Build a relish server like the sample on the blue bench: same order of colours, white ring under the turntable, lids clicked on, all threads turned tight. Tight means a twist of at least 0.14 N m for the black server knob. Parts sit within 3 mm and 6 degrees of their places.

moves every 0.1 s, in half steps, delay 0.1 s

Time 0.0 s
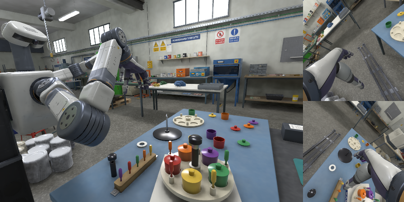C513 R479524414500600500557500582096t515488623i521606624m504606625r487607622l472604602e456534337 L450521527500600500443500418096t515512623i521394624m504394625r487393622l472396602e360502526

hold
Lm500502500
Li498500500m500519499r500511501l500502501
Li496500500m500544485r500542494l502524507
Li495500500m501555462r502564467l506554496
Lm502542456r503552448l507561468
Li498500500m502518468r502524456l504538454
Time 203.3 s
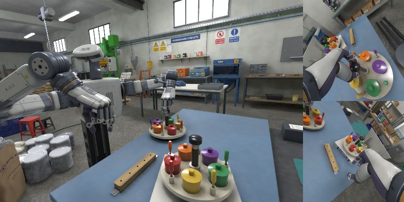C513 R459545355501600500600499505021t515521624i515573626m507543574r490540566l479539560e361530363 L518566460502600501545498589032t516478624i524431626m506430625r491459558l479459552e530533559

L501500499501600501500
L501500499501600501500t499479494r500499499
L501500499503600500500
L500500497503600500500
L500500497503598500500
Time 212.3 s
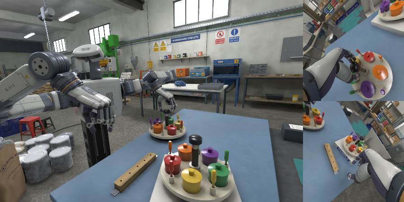C513 R459545354500600500600500505021t515521624i515573626m507543574r490540566l479539560e361530363 L518565459500600499406500533046t515484624i524422626m506423625r490460566l479461559e534522541

L500502503503496500500
hold
Lt500495500i500506500m500507500
L499502499m500510500
L500504500t500495500i500506500m500505500
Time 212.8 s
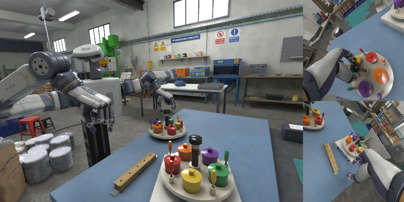C513 R459545355501600500600499505021t515521624i515573626m507543574r490540566l479539560e361530363 L518566460501600500403501524044t515483624i524423626m506424625r490460566l479461559e535521537

Lt500496500i500506500m500499500
L500502500500502500500t500499500i500501500m500501500
L500500500500514500500t501492499i499504499m500506499r500500499l500500499
L500502500500534500500t501486497i499507498m500509498r500500497l501500497
L500502500500562503500
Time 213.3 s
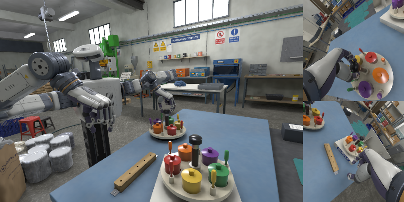C513 R459545354501600500600499505021t515521624i515573626m507543574r490540566l479539560e361530363 L518566459501600501404501528035t515479625i524429626m506428626r490460566l479461559e535522539

L499500501501584501500t501484496i499508498m500509497r500500497
L499500501500596500500t501483496i499509498m500510497r500500497l500500498
L499500501500600500500t501481495i499510498m500511497l500500498
L500500500500598500500t501480495r500500497l500500498
L500500500500600500500m500512497r500500497l500499498
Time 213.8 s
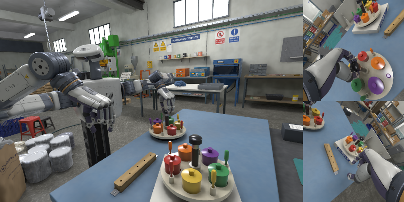C513 R459545355501600500600499505021t515521624i515573626m507543574r490540566l479539560e361530363 L518566460501600502447499585032t515477624i524430625m506429625r491460561l479460555e530530558

L500500500501598501500l500499498
L500500500501600501500r499499498l500499498
L500500500500600500500
L500500500500598500500
L500500500500598500500r500499499l500499499
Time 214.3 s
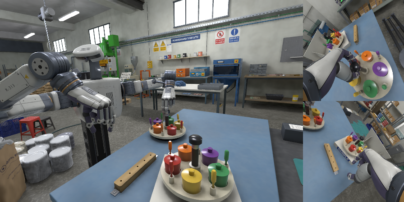C513 R459545355500600500600500505021t515521624i515573626m507543574r490540566l479539560e361530363 L518566460502600501533499594032t516478624i524431625m506430626r490459558l479459552e529534561

L500500500500600500500t500483496i498508498m500509497
L500500500501600499500t500480495i498509498m499510496r500499499l500499499
L500500500501600499500m499511496r500499499
L501500499503598500500
L501500499503600500500r500499499
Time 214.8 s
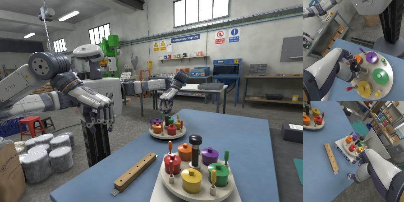C513 R459545355500600500600500505021t515521624i515573626m507543574r490540566l479539560e361530363 L518566460502600499594499533032t516478625i524431625m506430625r490458557l478458551e536535543

L500500497501598499500
L499500499500598497500
L499500499501570499500
L499500499501534499500
hold
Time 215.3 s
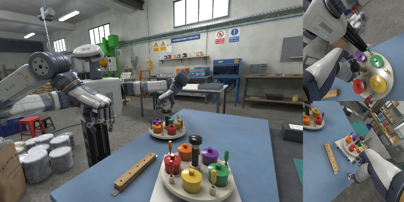C513 R459545355500600500600500505021t515521624i515573626m507543574r490540566l479539560e361530363 L518566460499600498588500452032t516478625i524431625m506431625r490457556l478458551e538536522

hold
L499498499503498497500t498481495m500509497e499478499
L499498499506492497500t499492498i500504499m500504499e499470504
L499498499503458497500t500501500i500499500m500499500e498468530
L500498500500420497500t501502500i500497500m500497500
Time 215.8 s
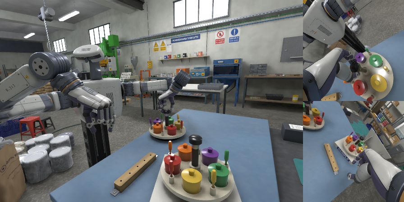C513 R459545355500600500600500505021t515521624i515573626m507543574r490540566l479539560e361530363 L518566460500600500588500452033t516478624i524431625m506430625r490457556l478458551e538533522

L500498503499398499500t500504500i499495500m500495500
L500500503499394499500t500506500i500493500m500493500r500502502l500501501
L501500501499394499500i500495500m500495500r500502506l501502505
L500500500497396500500t499502500r500500505l500501503
L500498500497394500500t499499500m501500500r500500504l501502505
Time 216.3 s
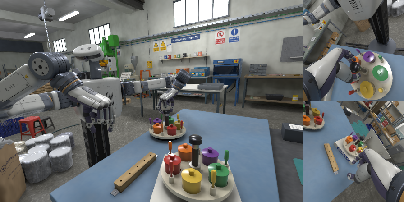C513 R459545355501600500600499505021t515521624i515573626m507543574r490540566l479539560e361530363 L518566460501600501594498533046t516485625i524423626m506423625r490459558l478459553e536533543

L500498500499396499500l500501504
L501500501499396499500r500500502e471496567
L500500500499394499500r500500502l500500502
L499500501497398497500r500500502
L499500501497400497500r500500502l501500501
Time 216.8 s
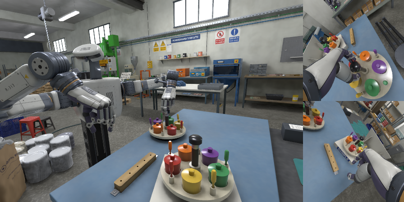C513 R459545355501600500600499505021t515521624i515573626m507543574r490540566l479539560e361530363 L518566460501600502527498596046t515484625i524423625m507423625r490459563l478461558e529533562

L500500500497400500500r500500502
L500500497497398500500e513480468
L500500497499398499500r500501501
L500498497500396497500
L500498497499396499500e528450400
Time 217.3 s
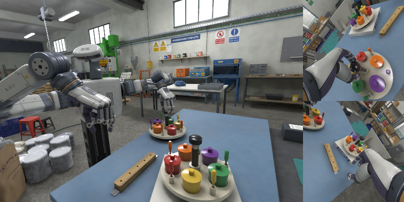C513 R459545355500600500600500505021t515521624i515573626m507543574r490540566l479539560e361530363 L518566460500600500433500574046t515484625i524423625m507423625r490460566l479461559e532528553

L500500500499398499500
L501498501501430499500
L500500500504470499500
L501500501503492500500
hold
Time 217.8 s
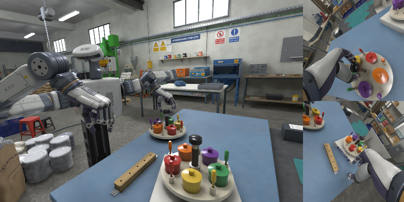C513 R459545354500600500600500505021t515521624i515573626m507543574r490540566l479539560e361530363 L518566459501600500403501524046t515484625i524423625m507423625r490460566l479461559e535522538

Lt500496500i500504500m500504500
L499502499t500488500i500512500m500512500
L499504499t500488500i500512500m500512500
Lt500493499i500504499m500504499
Lt502479494i498508497m499508496r500499498l500500498
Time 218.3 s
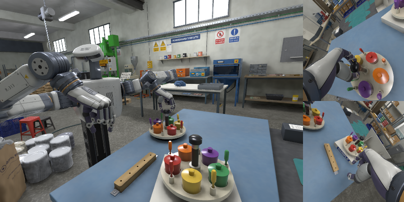C513 R459545355501600500600499505021t515521624i515573626m507543574r490540566l479539560e361530363 L518566460501600500403501523034t515478625i524430626m507430626r490460566l479461559e535521538

Lt504465487i498515495m499515493r500500497
Lt504461484i498519494m499518492l501500497
Lt505461484i498521494m499521492r500500497
L500502500500502500500r500500497l501499498
L500502500500528500500r500500497l500500498
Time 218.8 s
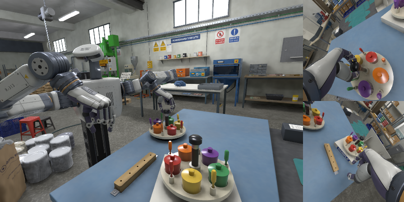C513 R459545355501600500600499505021t515521624i515573626m507543574r490540566l479539560e361530363 L518566460501600500403501523031t515476624i525430625m505430625r490460562l479461556e535522537

L500502500501558501500r500500497l500500498
L501502501501578501500
L500502500500584500500r500499497l500499498
L500502500500584500500
L500502500500582500500
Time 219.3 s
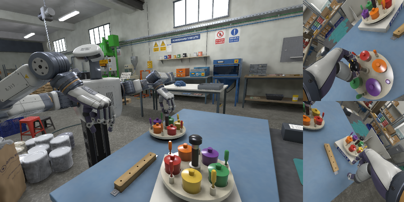C513 R459545355501600500600499505021t515521624i515573626m507543574r490540566l479539560e361530363 L518566460501600501431500572031t516476624i525430625m505430625r491459558l479460553e532528553

L500502500500568500500t503461483r499499499l500499498e479514548
L500502500499550501500
L499502499499540501500
L499502499500538500500r500499499
L499500499500536500500
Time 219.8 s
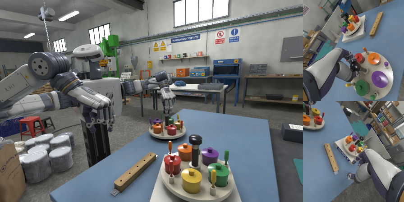C513 R459545355501600500600499505021t515521624i515573626m507543574r490540566l479539560e361530363 L518566460501600500479500598030t515476624i524430625m505430625r490458557l478459551e528532564

L500500500501536501500
L500502500501538501500
L499502499500536500500
L499500499500536500500
L499500499500536500500
